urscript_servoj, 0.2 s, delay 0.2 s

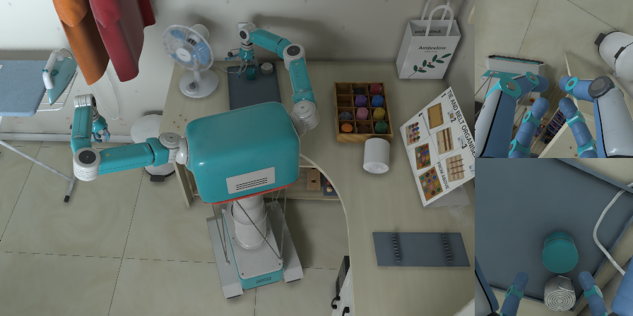R joints 95 35 -81 52 -75 84 -111, 614 -157 97, -2 12 -99, 83 -55 -9, 126, tips 0 -105 99, 104 0 100, 0 49 123, -49 0 123. L joints 91 127 -82 114 -70 92 60, 279 559 197, -1 1 -100, 60 80 0, 20, tips 0 17 123, 17 0 123, 0 -17 123, -17 0 123. Torso joints 320. Base. Camera -1008 176 1621, 58 -9 -81, -24 -97 -7
servoj([1.6591, 0.6043, -1.4177, 0.9016, -1.3037, 1.4666, -1.9332]) # right
rq_move(0) # right
set_thumb([0.000, -0.105, 0.099]) # right
set_index([0.104, 0.000, 0.100]) # right
set_middle([0.000, 0.049, 0.123]) # right
set_ring([-0.049, 0.000, 0.123]) # right
servoj([1.5938, 2.2104, -1.4346, 1.9955, -1.2274, 1.6107, 1.0528]) # left
rq_move(215) # left
set_thumb([0.000, 0.017, 0.123]) # left
set_index([0.017, 0.000, 0.123]) # left
set_middle([0.000, -0.017, 0.123]) # left
set_ring([-0.017, 0.000, 0.123]) # left
set_torso([0.320])
set_base([0.000, 0.000, 0.0000])

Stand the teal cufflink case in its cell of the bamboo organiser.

servoj([1.6561, 0.5706, -1.4232, 0.8519, -1.3127, 1.4626, -1.9599]) # right
set_index([0.105, 0.000, 0.099]) # right
set_middle([0.000, 0.049, 0.124]) # right
set_ring([-0.050, 0.000, 0.124]) # right
servoj([1.5935, 2.2097, -1.4349, 1.9943, -1.2267, 1.6110, 1.0523]) # left
set_middle([0.000, -0.016, 0.123]) # left
set_ring([-0.016, 0.000, 0.123]) # left
set_base([0.000, 0.000, 0.0004])
